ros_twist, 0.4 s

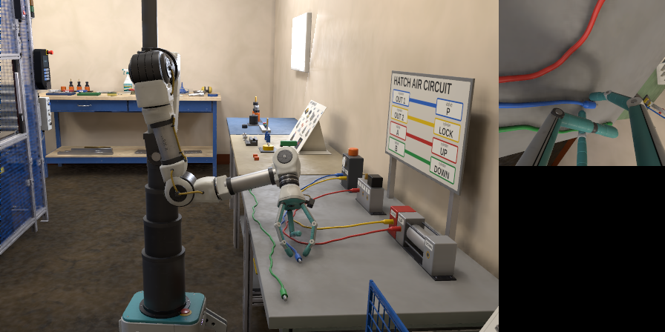R 479 -442 8, 10 -66 -75, 13 -74 67, 52, tips 0 53 154, 19 11 199, -19 11 199. Base. Camera 402 -1666 545, -5 97 -23, 100 5 1

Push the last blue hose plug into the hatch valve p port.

twist: {linear: {x: 0.000, y: 0.000, z: 0.000}, angular: {x: 0.00, y: 0.00, z: 0.00}}
gripper: {position: 0.021}
thumb: {thumb_x: 0.000, thumb_y: 0.000, thumb_z: 0.000}
index: {index_x: -0.040, index_y: -0.023, index_z: -0.005}
middle: {middle_x: 0.042, middle_y: -0.026, middle_z: -0.006}
cmd_vel: {linear: {x: 0.000, y: 0.000}, angular: {z: 0.000}}
